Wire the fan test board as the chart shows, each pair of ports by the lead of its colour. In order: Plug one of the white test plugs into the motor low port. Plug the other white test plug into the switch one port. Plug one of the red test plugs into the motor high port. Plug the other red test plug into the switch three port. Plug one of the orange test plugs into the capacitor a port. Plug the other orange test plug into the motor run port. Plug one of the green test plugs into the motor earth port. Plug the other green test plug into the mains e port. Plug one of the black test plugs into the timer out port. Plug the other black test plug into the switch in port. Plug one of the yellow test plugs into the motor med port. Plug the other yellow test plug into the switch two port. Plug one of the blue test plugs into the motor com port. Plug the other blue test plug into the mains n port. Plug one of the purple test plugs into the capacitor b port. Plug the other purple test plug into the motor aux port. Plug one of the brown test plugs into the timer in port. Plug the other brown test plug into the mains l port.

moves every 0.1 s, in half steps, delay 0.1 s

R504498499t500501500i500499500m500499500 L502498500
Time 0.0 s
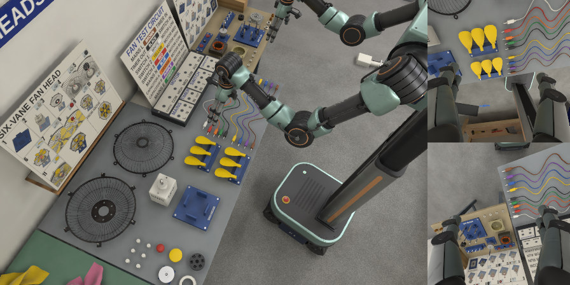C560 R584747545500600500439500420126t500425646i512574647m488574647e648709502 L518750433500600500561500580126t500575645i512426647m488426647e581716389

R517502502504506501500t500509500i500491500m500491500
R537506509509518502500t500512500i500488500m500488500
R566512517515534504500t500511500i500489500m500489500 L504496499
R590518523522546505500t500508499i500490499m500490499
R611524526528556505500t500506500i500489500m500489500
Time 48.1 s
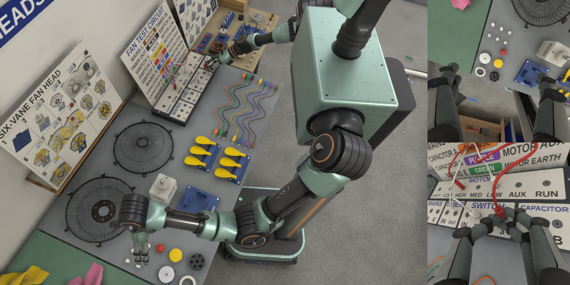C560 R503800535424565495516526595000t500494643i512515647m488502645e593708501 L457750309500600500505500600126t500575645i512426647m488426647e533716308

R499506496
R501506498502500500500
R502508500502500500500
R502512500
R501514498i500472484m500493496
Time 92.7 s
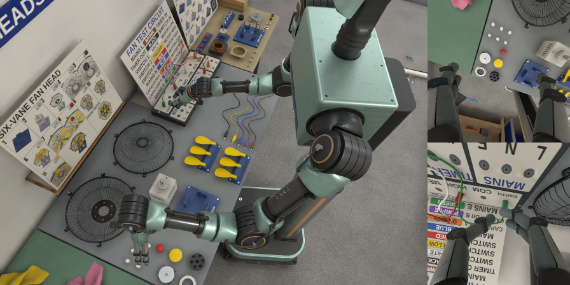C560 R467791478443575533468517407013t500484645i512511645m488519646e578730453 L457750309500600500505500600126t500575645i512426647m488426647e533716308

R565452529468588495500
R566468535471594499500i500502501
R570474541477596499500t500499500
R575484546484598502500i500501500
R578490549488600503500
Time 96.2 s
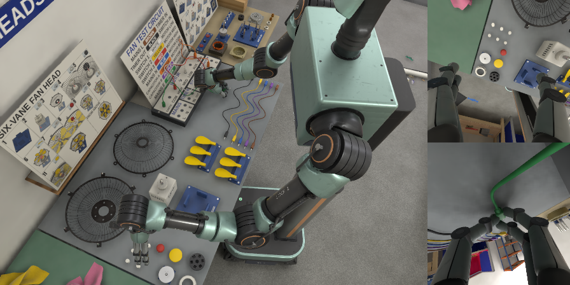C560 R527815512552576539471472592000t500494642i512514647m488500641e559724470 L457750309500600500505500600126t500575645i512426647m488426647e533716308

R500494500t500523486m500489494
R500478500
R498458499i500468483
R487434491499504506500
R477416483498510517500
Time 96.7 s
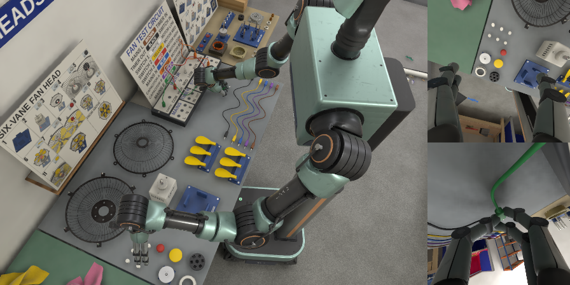C560 R526811512552576539471472592000t500494642i512514647m488498641e562725471 L457750309500600500505500600126t500575645i512426647m488426647e533716308

R465412476496518536500
R457416469494526553500
R449424461493532565500
R442432456493536572500t500522487i500468482
R435444452491538574500
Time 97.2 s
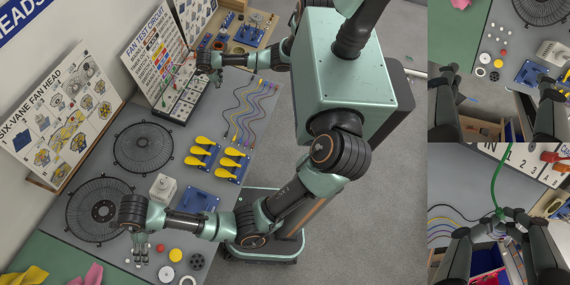C560 R516791505528591530498469595000t500494642i512514647m488498641e578724479 L457750309500600500505500600126t500575645i512426647m488426647e533716308

R434456450491536574500
R434466450492536576500
R437474452492536576500
R439486453490536579500
R444496456492536578500
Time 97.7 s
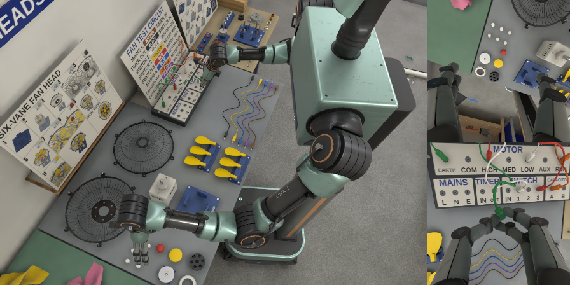C560 R496780491467591524547493588000t500494642i512514647m488498641e596722480 L457750309500600500505500600126t500575645i512426647m488426647e533716308

R444518456493534572500
R440542455495530563500i500467481
R449568461496518544500
R466586471
R485582487
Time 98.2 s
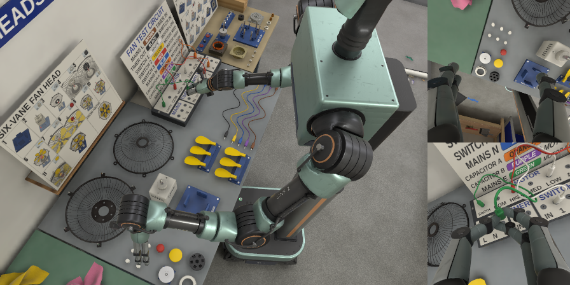C560 R482787482434567533562525574000t500494642i512514647m488498641e597727460 L457750309500600500505500600126t500575645i512426647m488426647e533716308

R497564495
R504536499t500521488
R504512499
hold
hold
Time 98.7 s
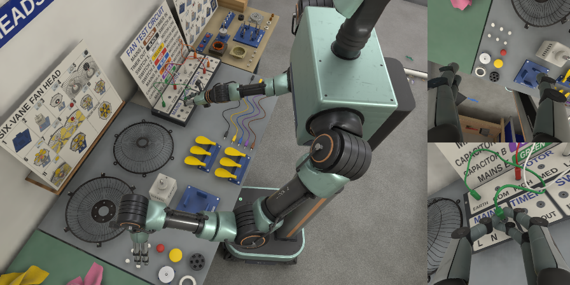C560 R480800480432566533561526574000t500494643i512514647m488498641e592729455 L457750309500600500505500600126t500575645i512426647m488426647e533716308

R500500500501502498500
R500504500503502497500
R502506500i500466480m500489494
R502508500
R502510501
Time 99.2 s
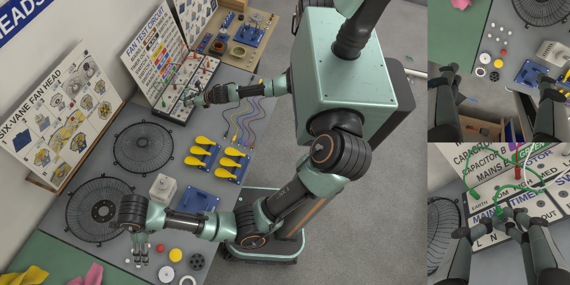C560 R479801480433566534562524574000t500494643i512514647m488498641e591729455 L457750309500600500505500600126t500575645i512426647m488426647e533716308

R502510501
R504512501
R504514499
R504510499
hold
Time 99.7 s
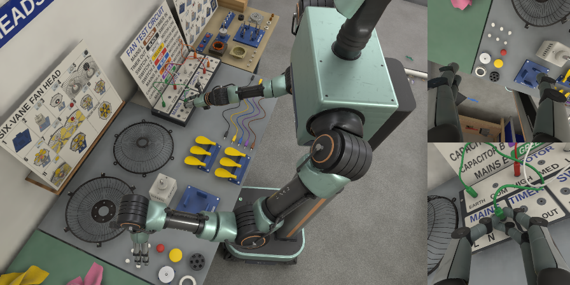C560 R479804480433566535562524574000t500493643i512513647m488498641e589730454 L457750309500600500505500600126t500575645i512426647m488426647e533716308

hold
hold
R502506501
hold
R504506499
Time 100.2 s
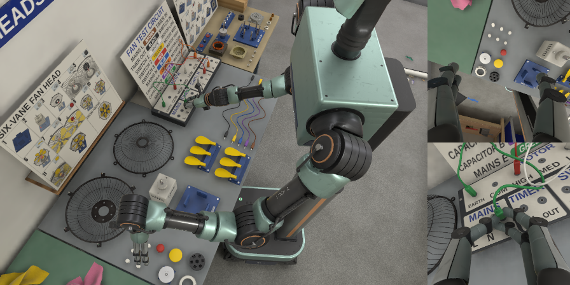C560 R479805480433566535562524574000t500493643i512513647m488498641e589730454 L457750309500600500505500600126t500575645i512426647m488426647e533716308

Rt500522488i500466479
hold
hold
R504508501
R504512501
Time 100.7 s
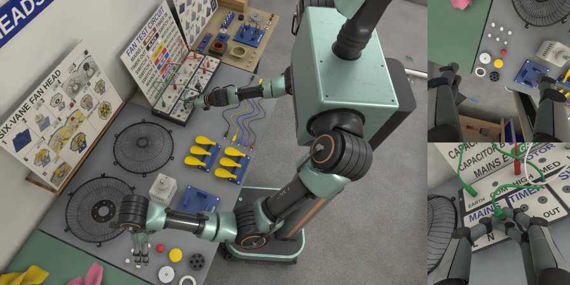C560 R479805480433566535562524574000t500493643i512513646m488497641e589730454 L457750309500600500505500600126t500575645i512426647m488426647e533716308

R507516502
R507518502
R507520502
R507524502
R507526504t500527482i500472487
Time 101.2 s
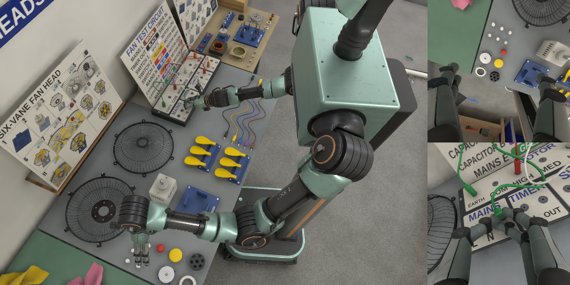C560 R479806480432565535562525575000t500493643i512512646m488497641e588730454 L457750309500600500505500600126t500575645i512426647m488426647e533716308

R509528504
hold
hold
hold
hold
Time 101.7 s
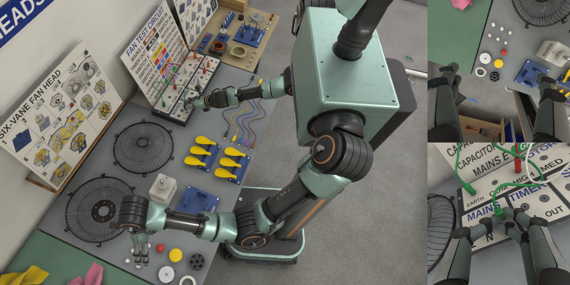C560 R479807480432565535562525575000t500494642i512514647m488497641e588730454 L457750309500600500505500600126t500575645i512426647m488426647e532716308

R509512504t500514493i500485494m500495497
R511504502t500501500i500499500m500499500
R511502502t500499500i500501500m500501500
R511496502
R519482495t500500499i500501500m500501500
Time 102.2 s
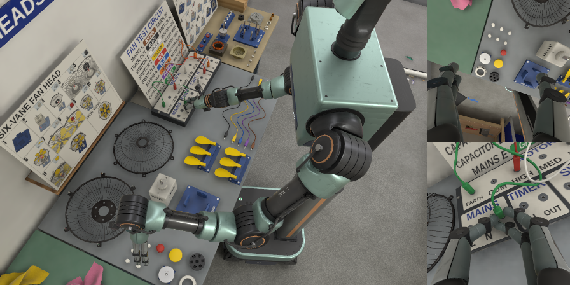C560 R480807480433566534562524574000t500491644i512515648m488498641e588730454 L457750309500600500505500600126t500575645i512426647m488426647e532716308

R530466489t500499499i500502499m500503500
R543444481t500494500i500504499m500512502
R552428477502494500500t500492502i500503500m500515504
R561420473509474502500t500493502i500501500m500514504
R567422471516450506500t500495502m500509503
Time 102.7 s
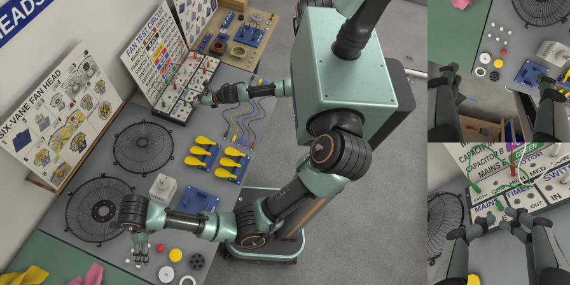C560 R490794476432566533560523577012t500485644i512518647m488510644e601727453 L457750309500600500505500600126t500575645i512426647m488426647e533716308

R564438474521434509500m500506502
R558456478523426509500
R541476484518438508500
R530488489512454507500
R522494490510466506500
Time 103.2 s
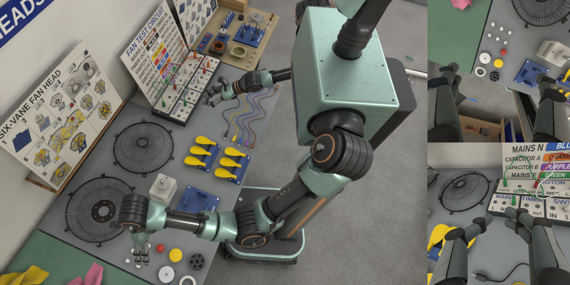C560 R504782468419558500507510599019t500481645i512518647m488518646e623714471 L457750309500600500505500600126t500575645i512426647m488426647e532716308

R522494490509470504500
R524494490509470504500
R524494490509470504500
R525498492509472504500
R521500493509474504500
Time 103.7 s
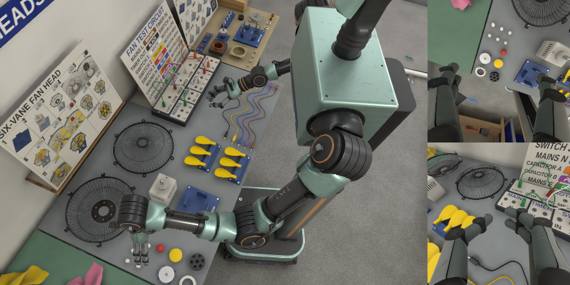C560 R508781466419556485483502598019t500481645i512518647m488518646e625709478 L457750309500600500505500600126t500575645i512426647m488426647e533716308

R520500491509474502500
R520500489509474502500
R520500489507474504500
R520500491507472504500
R528504487511462503500
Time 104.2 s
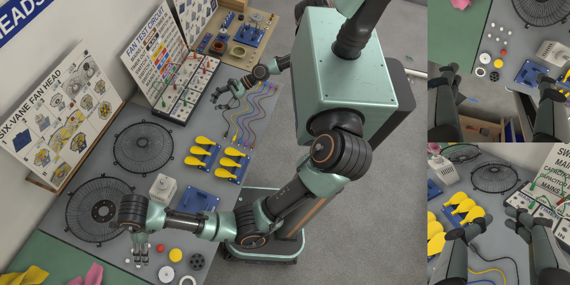C560 R514782463423556470461494592019t500481645i512518647m488518646e625705484 L457750309500600500505500600126t500575645i512426647m488426647e533716308

R535512483515450504500
R540518480518442508500
R544524479521432509500
R548534476523422509500
R542548477525422508500
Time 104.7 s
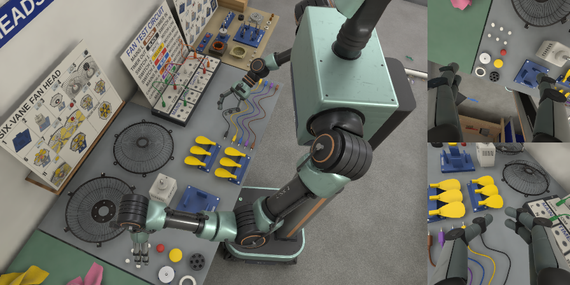C560 R524786458441559444422479559019t500481645i512518647m488518646e622703491 L457750309500600500505500600126t500575645i512426647m488426647e533716308

R536560481523430509500
R527562485516450506500
R516556490509472502500
R507536494504486499500
R504514499
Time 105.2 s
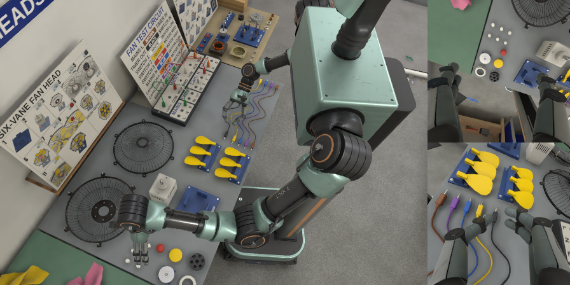C560 R531801453467565432406469516019t500481645i512518647m488518646e613713485 L457750309500600500505500600126t500575645i512426647m488426647e533716308

hold
hold
R495510489
R489522480
R486530475502500501500
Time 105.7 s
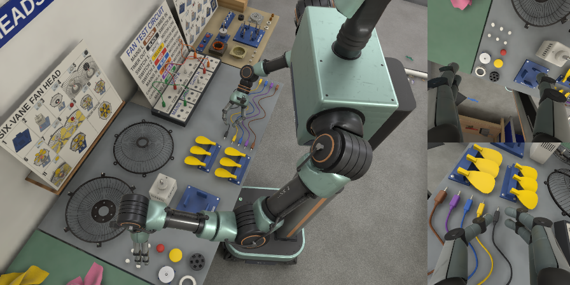C560 R530803452468565431406469514019t500481645i512518647m488518646e611715483 L457750309500600500505500600126t500575645i512426647m488426647e533716308

R488536474
R494538483
R498536492t500504500i500495500m500496500
R501528498t500505500
R502520500t500505500i500495500m500495500
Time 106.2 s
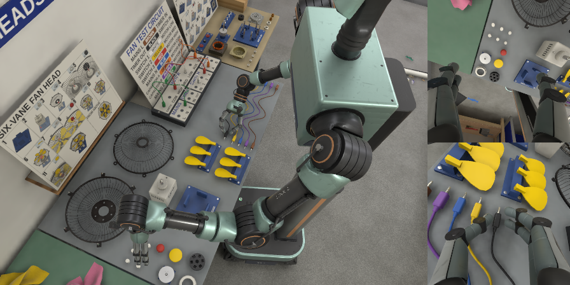C560 R528813448468566432406468514016t500483645i512516647m488516647e605721475 L457750309500600500505500600126t500575645i512426647m488426647e533716308

R500510500t500505500i500494500m500495500
Rt500505500i500495500m500495500
Rt500499500i500494500m500498500
Rt500499500i500494500m500500499
Rt500507497i500496498m500495498
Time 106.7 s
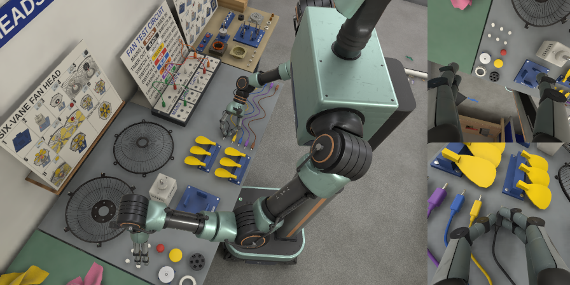C560 R528815448468566432406468514006t500486646i512507647m488513647e603722474 L457750309500600500505500600126t500575645i512426647m488426647e533716308

Rt500520491i500488494m500485494
Rt500530483i500480488m500476489
Rt500530481i500480488m500471485
Rt500527482m500469483
R502496501t500526483i500486491m500468483
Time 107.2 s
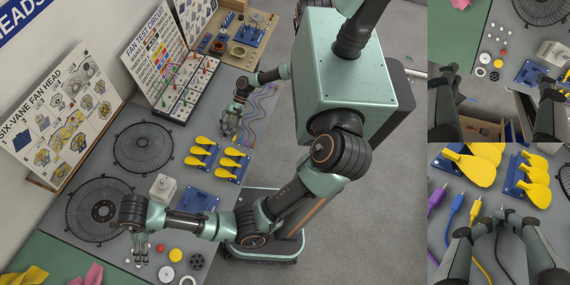C560 R528815448468566432406468514000t500494643i512498642m488514647e603722474 L457750309500600500505500600126t500575645i512426647m488426647e533716308

R500478502
R497458505
R490432517509494502500
R478412530518488506500
R464404546540472513500
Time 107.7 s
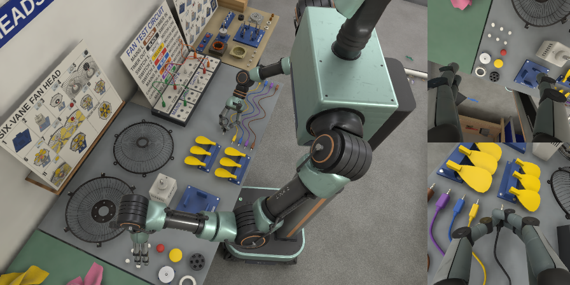C560 R525802451469570435406466508000t500494643i512497642m488514647e609717482 L457750309500600500505500600126t500575645i512426647m488426647e533716308

R452412557558460519500
R444424565569452522500
R439434570572450526500t500525484m500467482
R440446574574450525500
R442456576574452525500
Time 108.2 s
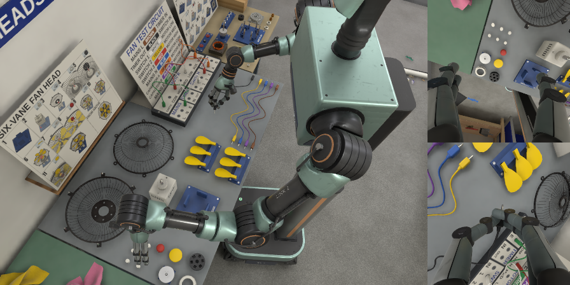C560 R513785467474591468420461455000t500494643i512497642m488514647e606711493 L457750309500600500505500600126t500575645i512426647m488426647e533716308

R442466576576450525500
R445478571576450525500
R449490568576450525500
R452502563574452523500
R452524565569456520500
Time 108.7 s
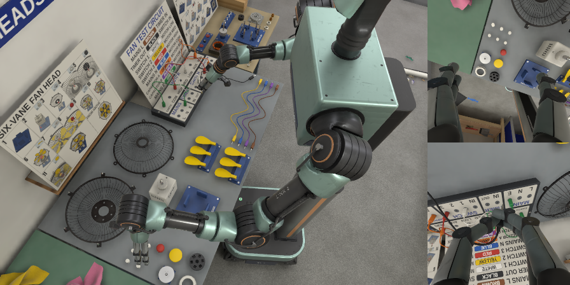C560 R498779487457589515456494410000t500494643i512497642m488514647e602716487 L457750309500600500505500600126t500575645i512426647m488426647e533716308

R454548565558462519500
R467574549536476512500t500524485m500467481
R481592531
R493584512
R500560500
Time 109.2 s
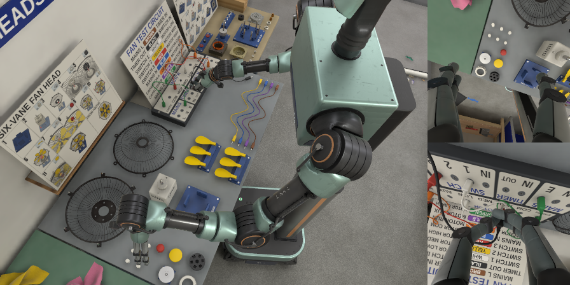C560 R488794501443575533476523406000t500494643i512497642m488514647e597723477 L457750309500600500505500600126t500575645i512426647m488426647e533716308

R503532497
hold
hold
R504500499
hold
hold
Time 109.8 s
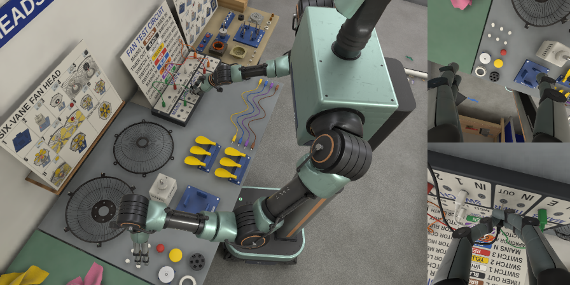C560 R488800501443575532476523406000t500494643i512497642m488514647e594725474 L457750309500600500505500600126t500575645i512426647m488426647e533716308

Rt500524486m500466480
R504500499499500502500
R504504501498500507500
R504508501
R504508501501500504500
R502508500500500502500
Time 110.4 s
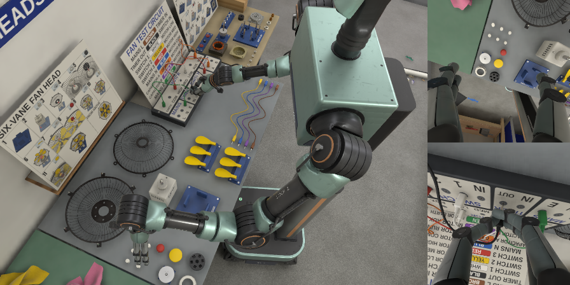C560 R488802501441574532476521405000t500493644i512497642m488514647e595725474 L457750309500600500505500600126t500575645i512426647m488426647e533716308

R502512500
R502512500
R504514501
R504514501
hold
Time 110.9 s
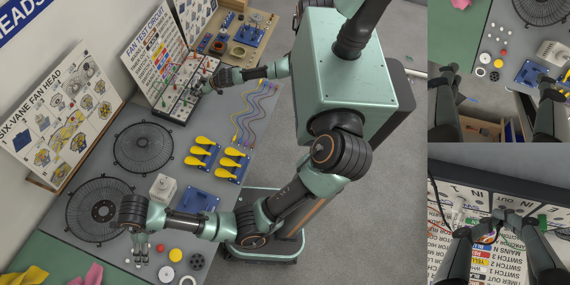C560 R489804501440574532475521405000t500493644i512497642m488513647e594725473 L457750309500600500505500600126t500575645i512426647m488426647e533716308

hold
hold
R503508503
R503512503
R503514503
R505516503
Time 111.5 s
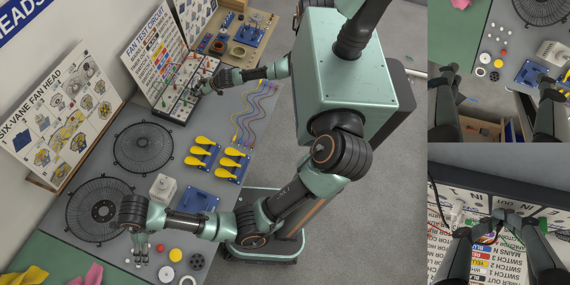C560 R488805501440573532475521405000t500493644i512497642m488513647e593725472 L457750309500600500505500600126t500575645i512426647m488426647e533716308

R505520505
R505522505t500524487i500487492m500466480
R503522505
R507520504
R507520504t500528481m500471486
